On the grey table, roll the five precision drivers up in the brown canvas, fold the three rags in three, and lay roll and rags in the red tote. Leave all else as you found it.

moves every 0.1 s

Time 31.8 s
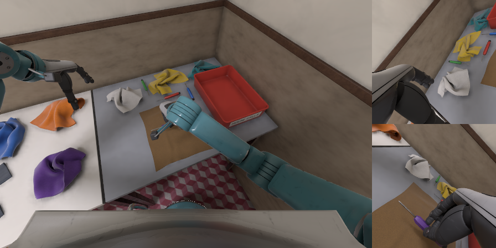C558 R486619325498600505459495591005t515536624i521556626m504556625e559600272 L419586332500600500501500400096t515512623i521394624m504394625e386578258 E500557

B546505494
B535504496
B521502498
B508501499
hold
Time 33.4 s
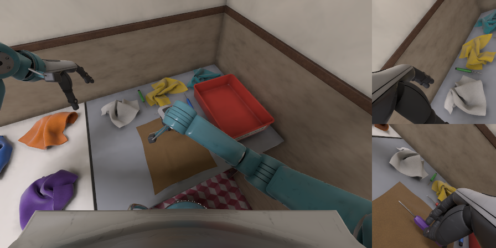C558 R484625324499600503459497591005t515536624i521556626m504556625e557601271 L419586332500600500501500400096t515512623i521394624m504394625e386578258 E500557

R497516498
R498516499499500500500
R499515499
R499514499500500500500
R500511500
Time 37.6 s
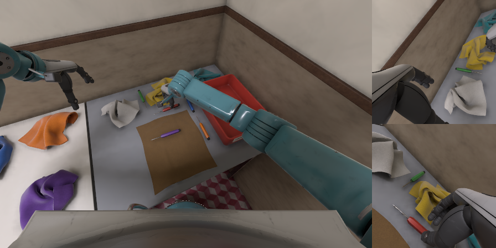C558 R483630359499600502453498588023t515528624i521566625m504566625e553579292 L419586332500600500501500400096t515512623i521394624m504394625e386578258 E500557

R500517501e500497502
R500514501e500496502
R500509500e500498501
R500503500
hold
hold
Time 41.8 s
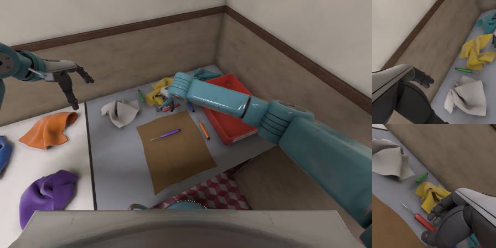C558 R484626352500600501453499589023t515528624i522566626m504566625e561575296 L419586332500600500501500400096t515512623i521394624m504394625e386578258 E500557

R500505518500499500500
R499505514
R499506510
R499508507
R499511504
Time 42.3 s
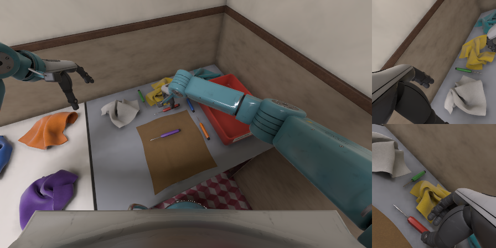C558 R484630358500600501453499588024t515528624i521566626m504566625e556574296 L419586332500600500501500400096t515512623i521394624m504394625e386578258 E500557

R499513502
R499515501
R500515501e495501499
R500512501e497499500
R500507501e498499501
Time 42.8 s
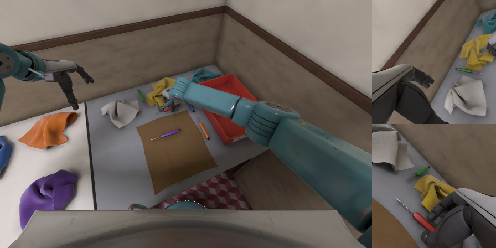C558 R483637359500600501453499588024t515528624i521566626m504566625e554575295 L419586332500600500501500400096t515512623i521394624m504394625e386578258 E500557

hold
hold
R500502499
R500503499e500498501
hold
hold
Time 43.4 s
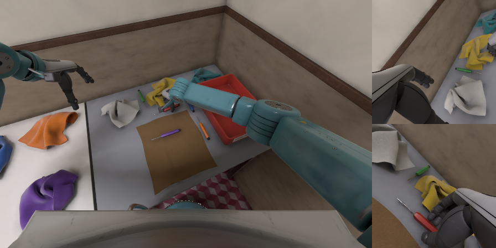C558 R483637359499600501453499588023t514528624i521566626m504566625e554574296 L419585332500600500501500400096t515512623i521394624m504394625e386578258 E500557

Rt501499501i499500500
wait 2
R501503500
R501502500t501503500i501497500m500497500
Rt501506500i501494500m500495500
Rm500494500
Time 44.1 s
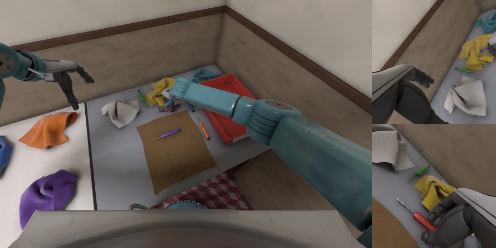C558 R483637359500600501453499588018t515530625i521563626m504563626e554574296 L419586332500600500501500400096t515512623i521394624m504394625e386578258 E500557

R500502500t500506500i500494500m500494500
Rt500506500i500494500m500494500
Rt500506500i500494500m500494500
Rt500504499i500498499m500499499
Rt501509497i499497498m500498498
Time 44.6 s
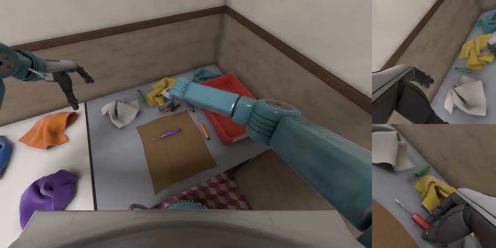C558 R483637359499600501453499588012t515532626i522558626m504558626e554574296 L419586332500600500501500400096t515512623i521394624m504394625e386578258 E500557

Rt501513495i499495497
Rt501510497i499496499
Rt501508498i500495499
hold
Ri500495498
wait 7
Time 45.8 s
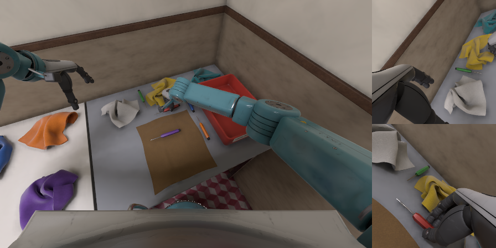C558 R483637359499600501453499588010t515533625i521558625m504559625e554574296 L419586332500600500501500400096t515512623i521394624m504394625e386578258 E500557

R501500499
R501498499
R500495499
R500492500
R501491500
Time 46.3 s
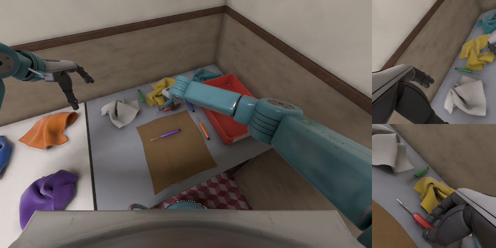C558 R483634358500600501453499588010t515533625i521558625m504559625e555573296 L419586332500600500501500400096t515512623i521394624m504394625e386578258 E500557

R501491499
R501491499
R500492499
R500494500t500508498
R500495500
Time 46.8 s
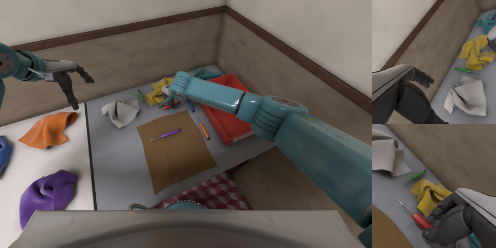C558 R484630358500600501453499588010t515533625i521558625m504559625e557572297 L419586332500600500501500400096t515512623i521394624m504394625e386578258 E500557

hold
hold
hold
R500499495
R501497490
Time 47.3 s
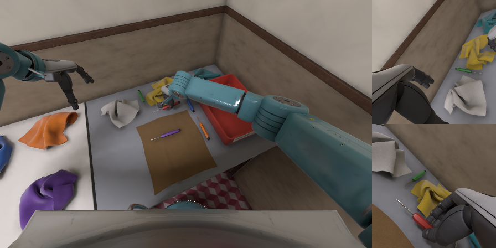C558 R484630357499600501453499588010t515533625i521558625m504559625e557572297 L419586332500600500501500400096t515512623i521394624m504394625e386578258 E500557

R502496486
R502496483500501500500
R502496480
R501496477500501500500e512501499
R502496477
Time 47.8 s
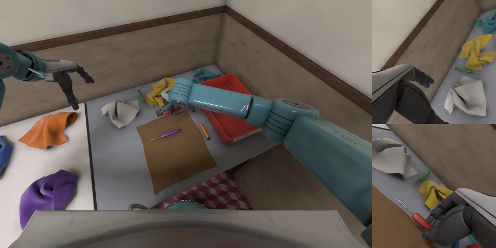C558 R485627346499600502454498589010t515533625i521558625m504559625e564574296 L419586332500600500501500400096t515512623i521394624m504394625e386578258 E500557

R502497477499501500500
R502499476499502500500
R502500475
R503501474500501499500
R502502472
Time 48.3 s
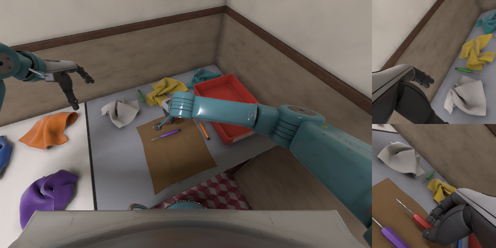C558 R486627333500600501456499590010t515533625i521558625m504559625e569577294 L419586332500600500501500400096t515512623i521394624m504394625e386578258 E500557

R502502472499501500500
R502503473499502500500e506506496
R502504474
R502505477500501500500
R502505481
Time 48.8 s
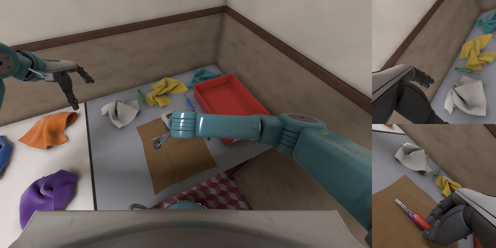C558 R487629319499600501458499591010t515533625i521558625m504559625e572581291 L419586332500600500501500400096t515512623i521394624m504394625e386578258 E500557

R502506486
R501511491
R500515494
R500515497
R500513498
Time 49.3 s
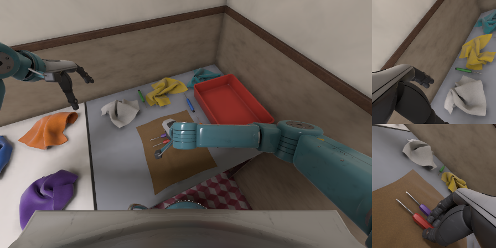C558 R488635316499600501458499591010t515533625i521558625m504559625e572585289 L419586332500600500501500400096t515512623i521394624m504394625e386578258 E500557

R500507499
hold
hold
hold
Rt500506498i500496499
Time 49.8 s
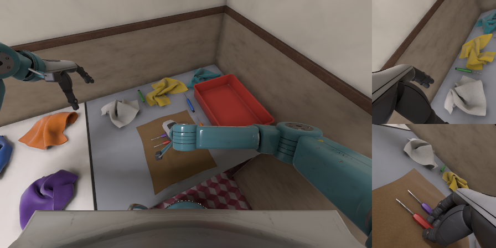C558 R488636316499600501458499591010t515533625i521558625m504558625e572585288 L419586332500600500501500400096t515512623i521394624m504394625e386578258 E500557

Rt500502500i500499500m500499500
Rt500499500i500501500m500501500
Rt500499500i500501500
Rt500499500i500502500m500503500
R500501500t500498500i500503500m500503500
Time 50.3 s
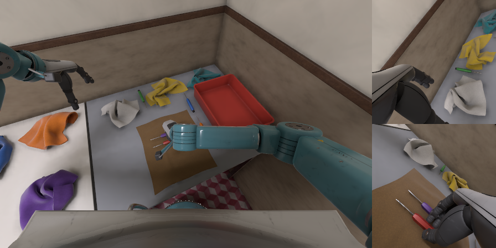C558 R488636316499600501458499591013t515531625i521560626m504560625e572585288 L419586332500600500501500400096t515512623i521394624m504394625e386578258 E500557

Rt500496500i500504500m500505500
Rm500505500
R500501500
hold
hold
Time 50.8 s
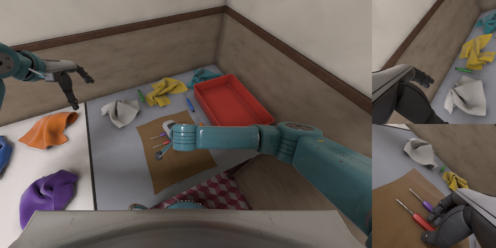C558 R488636316499600501458499591022t515528625i521563626m504565625e572585288 L419586332500600500501500400096t515512623i521394624m504394625e386578258 E500557

hold
R500497500
R500493500
R500488501m500499501e500493506
R500486501t500501500
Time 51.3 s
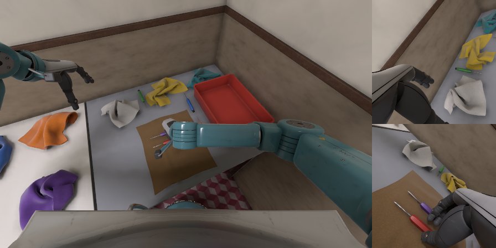C558 R488633316499600501458499591022t515528625i521563626m504565626e572584289 L419586332500600500501500400096t515512623i521394624m504394625e386578258 E500557

R501484502m500499500
R503484504t500502500
R504485507
R505487508t500501499
R504490508501500500500
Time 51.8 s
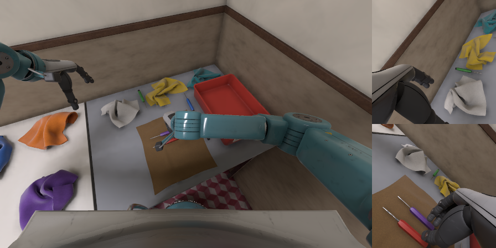C558 R489626318499600501458499591019t515530625i521563626m504564625e574580291 L419585332500600500501500400096t515512623i521394624m504394625e386578258 E500557

R503493507
R502496504
hold
hold
hold
Re499505497
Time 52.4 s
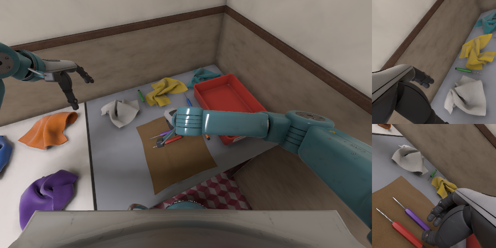C558 R490624320499600502458498591019t515530624i521563626m504564625e575579292 L419586332500600500501500400096t515512623i521394624m504394625e386578258 E500557

Re497515489
Re495524482
Re493526479
R500501499e491526479
Re490523480
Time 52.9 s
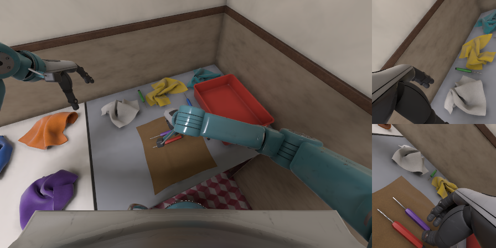C558 R490624320499600501458498591019t515530624i521563626m504564625e572590284 L419586332500600500501500400096t515512623i521394624m504394625e386578258 E500557

hold
hold
hold
R501500501 L501501500
R505496505500501500500 L505503499501502500500t500494501i500506501m500506500
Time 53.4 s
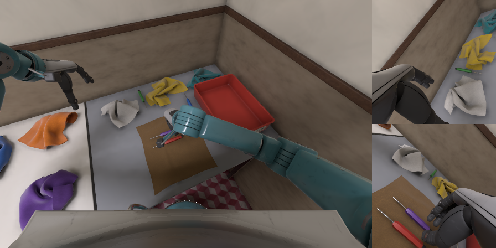C558 R491623320499600501458498591019t515530624i521563626m504564625e571593281 L419586332500600500500500400096t515512623i521395624m504394625e386578258 E500557

R509492510500502500500i500501500 L510506498502504499500t500489501i500511501m500512500
R514488515501502500500 L516509496503506499500t500489501i500512501m500512500
R518486519501503500500t500499500m500501500 L520511495504507499500t500487500i500512500m500512500
R521484523501503501500i500501500 L524513495505509499500t500488500i500511500m500512500
R522483526501503501500 L526514496505510499500t500488500i500511500m500512500
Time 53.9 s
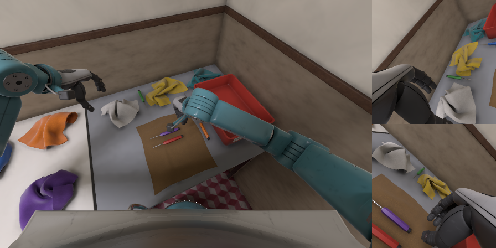C558 R499616330498600503463497593021t515529624i521565626m504565625e576590283 L430591330502600507487507401065t515493624i521414626m504413625e387582254 E500557

R523484527501504500500 L527515496505510499500t500487500i500511500m500512500
R524485527501504500500t500499500i500501500m500501500 L527515495505509499500t500489500i500511500m500512500
R524487527501503500500 L528515495505510499500t500490500i500512500m500512500
R524489528501503500500 L528514496504510499500t500491500i500513500m500512500
R523490529501504500500 L527514496504510499500t500491500i500506500m500505500
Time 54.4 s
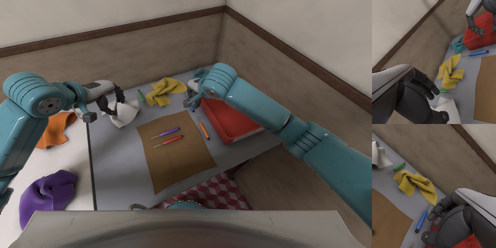C558 R512609345498600504469495595023t515528624i521566626m504566625e582585286 L444599328505599515470515406032t515478625i521431626m504431625e391589251 E500557

R523491530501504501500 L527514496503510499500t500492500i500506500m500505500
R523491529502503501500 L528513497503510499500t500496500m500503500
R524492530502503500500 L528513497502510499500t500500499i500502500m500501500
R524492531501504500500 L527513497502510499500t500494498i500505498m500503499
R523493531501504500500 L527513498502510499500t500498500i500501500m500501500
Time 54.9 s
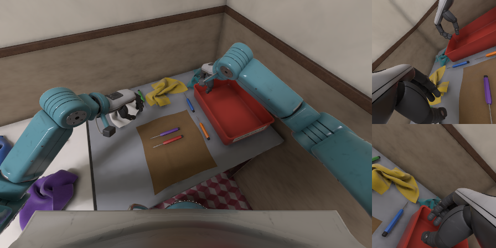C558 R524605361498600507475493597023t515528624i521566626m504566625e585579289 L459606327510598518453520414020t515471623i521437625m504435625e396594250 E500557

R522493531501504500500 L528512498501509499500
R522495531501503500500 L528512499501509499500i500498501
R521496529501503500500 L528512499501510499500
R519497526501503500500 L528512498501510499500
R514498521501502500500 L529511498500510499500
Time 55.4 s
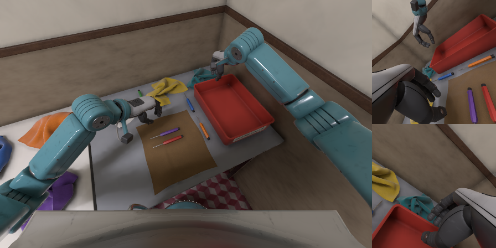C558 R535602376499600508481492598023t515528624i521566626m504566625e585574293 L474612326514597517439522424021t515471624i521435626m504435625e403597253 E500557

R511499516501502500500 L529511499500510500500
R506500509 L529511500501510500500
L529511499501510499500
L528511499501510499500
R500500500 L528511500500510499500
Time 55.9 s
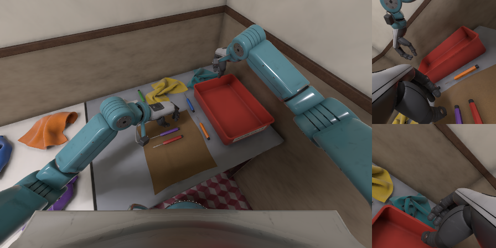C558 R537602380499600508482492598023t515528624i521566626m504566625e584572294 L490618325517597515426523437021t515471624i521435626m504435625e411600258 E500557

L529511500500509500500
L529511500500509500500
L529510500500510500500
L529510501500510500500
L530509501501510500500
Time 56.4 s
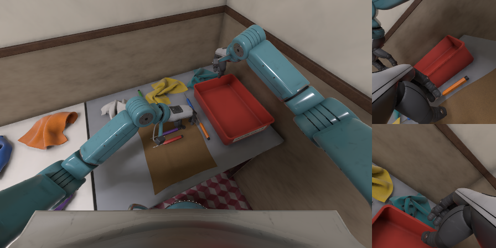C558 R537602380499600508482492598023t515528624i521566626m504566625e584572294 L506624326520597512416523451021t515471624i521435626m504435625e420600265 E500557

L530509501500509500500
L527509501500508500500
L524508502500508500500
L519506501500507500500
L514503501500505500500
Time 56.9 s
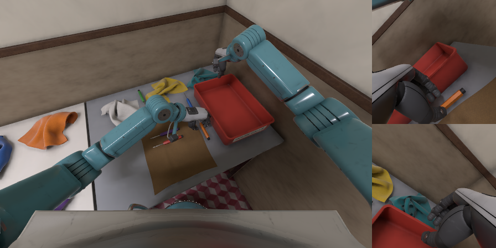C558 R537602380499600508482492598023t515528624i521566626m504566625e584572294 L518628326521597509410523462021t515471624i521435626m504435625e430599271 E500557

L508502500
hold
hold
hold
L501502501
L503504501
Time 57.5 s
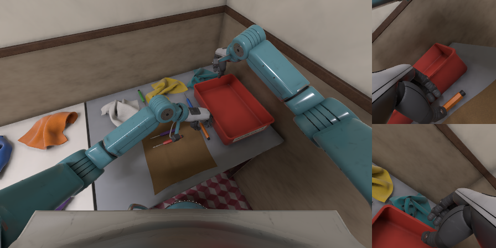C558 R537602380499600508482492598023t515528624i521566626m504566625e584572294 L520629327521597509409523464021t515471624i521435626m504435625e432599272 E500557

L504505501
L504506502
L504508502500499500500
L503510501
L502509500
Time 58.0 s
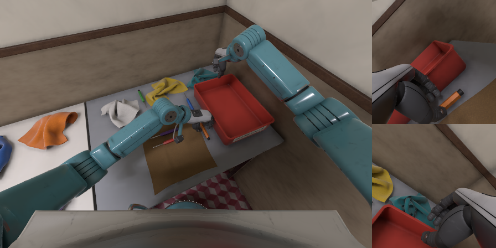C558 R537602380499600508482492598023t515528624i521566626m504566625e584572294 L522633327521597509410522463021t515471624i521435626m504435625e434600272 E500557

L501508501
L500507501
L500506500
L500503500499500501500
L500501500499500502500
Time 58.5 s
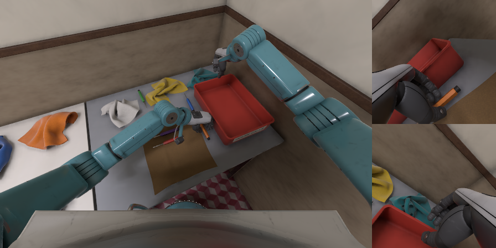C558 R537602380499600508482492598023t515528624i521566626m504566625e584572294 L522636327520598508409521463021t515471624i521435626m504435625e435600272 E500557

L499501500498500504500
L499501500498500505500t500501500
L500501500498500506500
L500501499497500507500
L500501499497500507500
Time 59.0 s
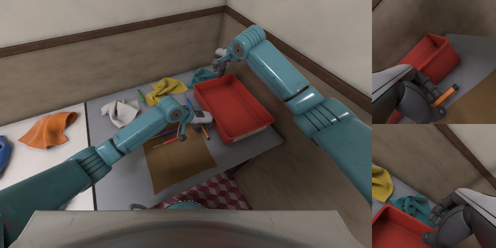C558 R537602380499600508482492598023t515528624i521566626m504566625e584572294 L522636327510599504408510463021t515471624i521435626m504435625e437598274 E500557

L500501500498500506500
L500501500498500504500
L500501500499500503500
L500501500499500502500
hold
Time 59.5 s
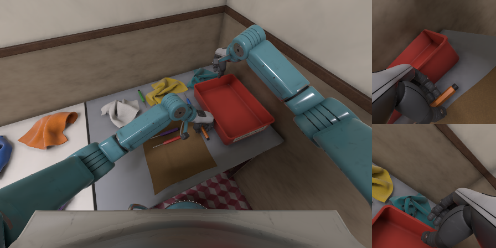C558 R537602380499600508482492598023t515528624i521566626m504566625e584572294 L521637327504600501407504463021t515471624i521435626m504435625e439597277 E500557

Lt500502501
hold
Lt500498500i500504500m500503500
L500500500500500502500t500495500i500506500m500505500
L500500500499500504500t500494500i500506500m500505500
Lt500495500i500507500m500505500
Lt500499500i500502500m500505500
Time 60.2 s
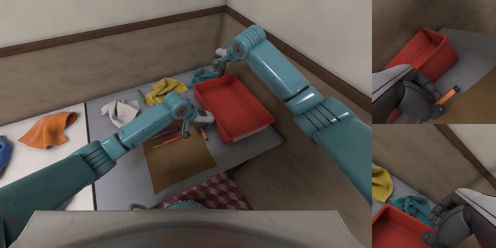C558 R537602380499600508482492598023t515528624i521566626m504566625e584572294 L521636327500600500407500462012t515467625i521441626m504440626e441596278 E500557

Lt500497499i500503499m500501499
Lt501492498i500506498m500502499
Lt501490498i500507498m500502499
Lt501490498m500503499
hold
hold
Li499507498m500503499
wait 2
L499498500
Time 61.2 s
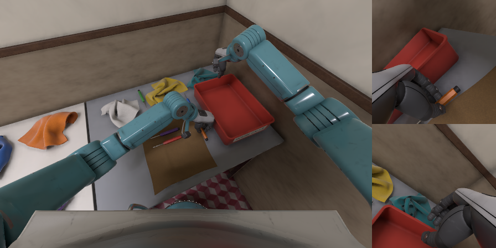C558 R537602380499600508482492598023t515528624i521566626m504566625e584572294 L521636327500600500407500462009t515466625i521443626m504442625e441596278 E500557

L499495500500500499500
L498492500501500498500
L498491499
L498491499500500498500
L498492499
